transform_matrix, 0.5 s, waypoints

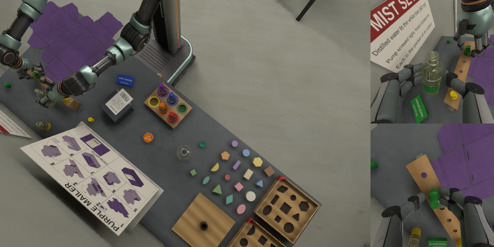R 661 -127 107, 0 0 -100, -91 42 0, 26, tips 0 -22 145, 12 22 146, -12 20 147. L 696 47 222, 54 -61 -58, -84 -41 -35, 30, tips 0 23 145, 12 -24 146, -12 -24 146. Base. Camera 560 700 1303, -13 -10 -99, -63 78 0
right matrix: -0.418 -0.909 -0.003 0.661 -0.909 0.418 0.001 -0.127 0.000 0.003 -1.000 0.107; gripper: 0.026; thumb: 0.000 -0.022 0.145; index: 0.012 0.022 0.146; middle: -0.012 0.020 0.147
left matrix: 0.023 -0.844 0.536 0.696 -0.678 -0.407 -0.612 0.047 0.735 -0.350 -0.581 0.222; gripper: 0.030; thumb: 0.000 0.023 0.145; index: 0.012 -0.024 0.146; middle: -0.012 -0.024 0.146
base: 0.000 0.000 0.000

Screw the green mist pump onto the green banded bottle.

right matrix: -0.418 -0.908 -0.002 0.661 -0.908 0.418 -0.008 -0.127 0.008 -0.001 -1.000 0.103; gripper: 0.016; thumb: 0.000 -0.019 0.145; index: 0.012 0.015 0.146; middle: -0.012 0.017 0.146
left matrix: 0.023 -0.844 0.536 0.696 -0.678 -0.407 -0.612 0.047 0.734 -0.350 -0.581 0.223; gripper: 0.015; thumb: 0.000 -0.005 0.133; index: 0.012 0.001 0.136; middle: -0.012 0.000 0.138
base: 0.000 0.000 0.001
